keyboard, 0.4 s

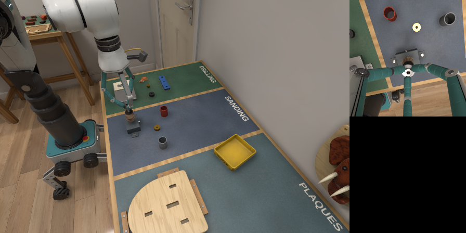R -174 415 449, 0 100 0, -41 0 -91, 15, tips 0 -12 199, 13 8 199, -13 7 199. Base. Camera 534, -1 73 68, 100 2 0

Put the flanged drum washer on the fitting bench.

> d2 r18 s40 e1 x14
